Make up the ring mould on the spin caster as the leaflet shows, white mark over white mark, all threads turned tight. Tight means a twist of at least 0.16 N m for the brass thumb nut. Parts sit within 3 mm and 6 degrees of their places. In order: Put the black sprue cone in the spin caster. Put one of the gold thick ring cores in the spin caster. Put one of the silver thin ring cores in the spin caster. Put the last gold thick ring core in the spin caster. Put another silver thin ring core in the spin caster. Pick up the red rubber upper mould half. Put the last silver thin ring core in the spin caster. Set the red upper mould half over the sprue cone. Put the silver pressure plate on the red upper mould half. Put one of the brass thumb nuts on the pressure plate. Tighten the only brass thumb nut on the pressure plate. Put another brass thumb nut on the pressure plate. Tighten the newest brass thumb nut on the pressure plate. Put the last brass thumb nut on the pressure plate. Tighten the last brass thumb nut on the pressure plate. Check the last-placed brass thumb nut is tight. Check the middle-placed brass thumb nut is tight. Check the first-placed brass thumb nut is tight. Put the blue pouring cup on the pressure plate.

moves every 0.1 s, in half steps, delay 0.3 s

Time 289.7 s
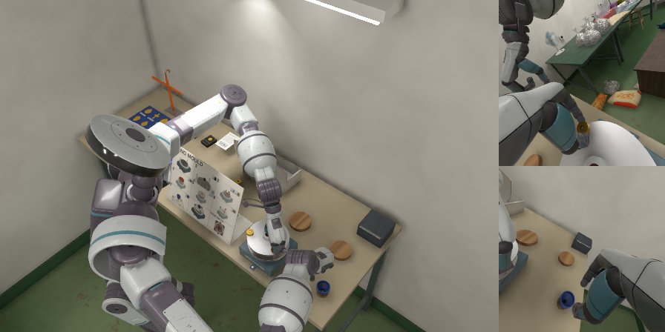C545 R554858468500600499577500563022t521529653i522588655m509554593e488789347 L515868501500600500467500594010t518463653i526421656m509444587e473785632

Lt499483498i503516496
Lt501483498i501515496
Lt503484498i500515496
Lt496498500i503501500
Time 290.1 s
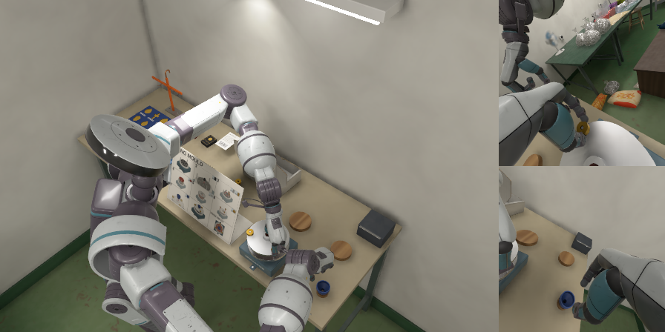C545 R554857468500600499577500563022t521529653i522588655m509554593e488789347 L515868502500600500467500594004t509459653i535425655m509444587e473785632

Lt495501500i504498500
Lt497503500i503497500
Lt503506500i498494500
Lt511509500i490491500
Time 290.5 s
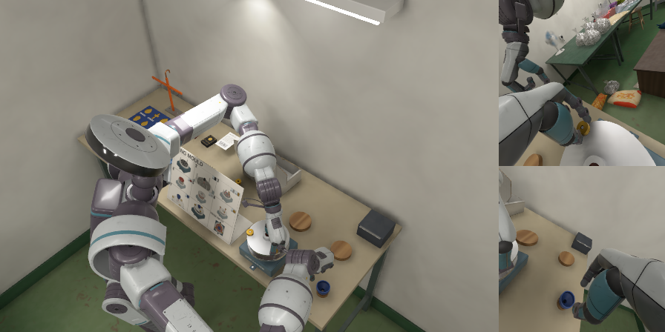C545 R554858468500600499577500563022t521529653i522588655m509554593e488789347 L515868502500600500467500594000t503456653i540427655m509444587e473785632

Lt516509500i484491500
Lt515505500i486496500
L500502500t509499499i492503499
Lt504491498i498510498
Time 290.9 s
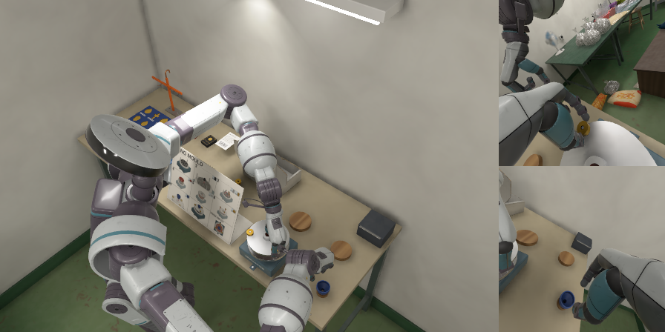C545 R554858468500600499577500563022t521529653i522588655m509554593e488789347 L515868502500600500467500594014t513465653i531417655m509444587e473785632

Lt502486497i501514497
Lt499487497i502514497
Lt498487497i503513497
Lt497487497i504513497
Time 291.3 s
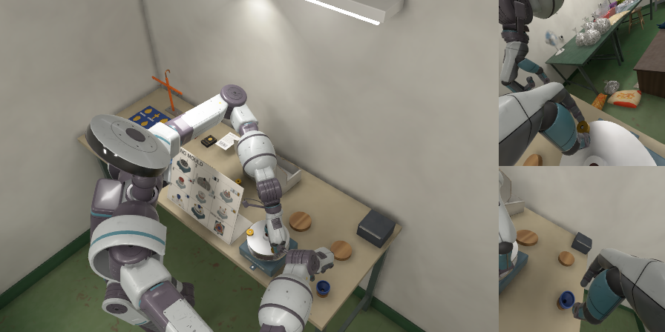C545 R554858468500600499577500563022t521529653i522588655m509554593e488789347 L515868502500600500467500594011t522463653i523420655m509444587e473786632

Lt496486497i505514497
Lt496485497i505514496
L500500500t497484497i505515496
Lt498483497i504516496
Lt499482498i502516497
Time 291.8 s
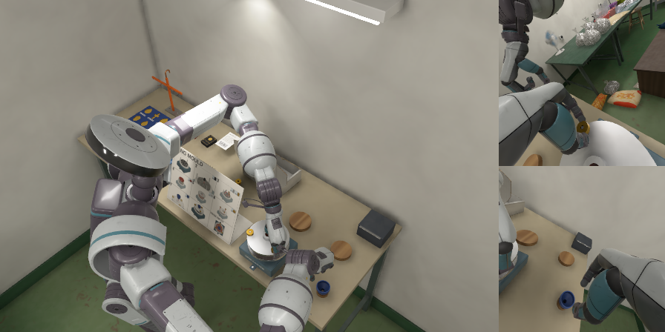C545 R554858468500600499577500563022t521529653i522588655m509554593e488789347 L515868501500600500467500594010t517463653i528421655m509444587e473786632

Li500516496
Lt497496500i503503500
Lt496500500i504500500
Lt496501500i503498500
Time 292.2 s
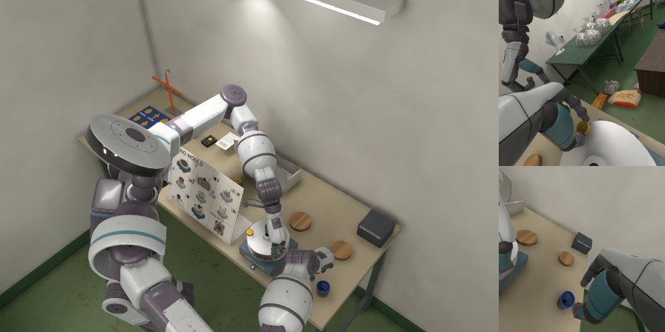C545 R554858468500600499577500563022t521529653i522588655m509554593e488789347 L515868502500600500467500594002t508458653i537426656m509444587e473785632

Lt500504500i500495500
Lt508508500i493492500
Lt514509500i486491500
Lt516507500i484494500
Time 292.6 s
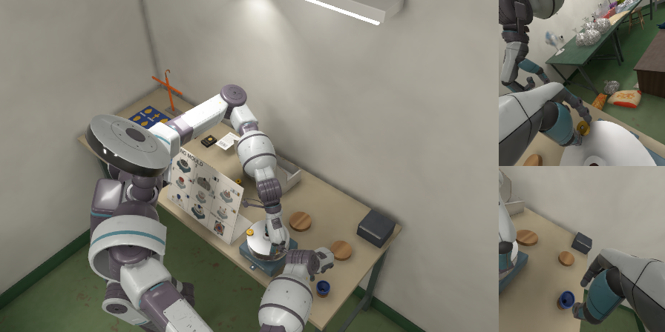C545 R554858468500600499577500563022t521529653i522588655m509554593e488789347 L515868502500600500467500594002t502458653i542426656m509444587e473786632

Lt511501499i490499499
Lt506494498i496507498
Lt503487498i500513498
Lt502486498i501514498
